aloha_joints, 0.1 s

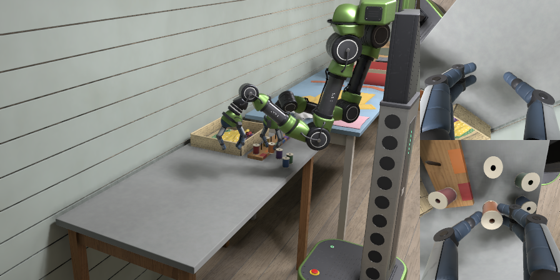R joints -56 12 99 -32 -86 -129, 405 150 90, 0 0 -100, -100 0 0, 24, tips 0 -20 145, 12 20 146, -12 22 147. L joints 31 7 123 -11 -90 -167, 447 466 183, 0 1 -100, 67 74 0, 45, tips 0 32 145, 12 -31 147, -12 -30 147. Torso joints 645. Base. Camera -466 2096 897, 50 -80 -35, -85 -53 -1
[0.538, 0.116, 2.143, -0.195, -1.577, -2.914, 0.36, 0.000, 0.032, 0.145, 0.012, -0.031, 0.147, -0.012, -0.030, 0.147, -0.971, 0.205, 1.730, -0.560, -1.497, -2.256, 0.19, 0.000, -0.020, 0.145, 0.012, 0.020, 0.146, -0.012, 0.022, 0.147, 0.645, 0.000, 0.000, 0.000]

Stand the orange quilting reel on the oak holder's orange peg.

[0.538, 0.116, 2.143, -0.195, -1.577, -2.914, 0.36, 0.000, 0.032, 0.145, 0.012, -0.031, 0.146, -0.012, -0.030, 0.147, -0.909, 0.213, 1.781, -0.531, -1.521, -2.337, 0.07, 0.000, -0.009, 0.142, 0.012, 0.012, 0.144, -0.012, 0.011, 0.144, 0.644, 0.000, 0.000, 0.000]
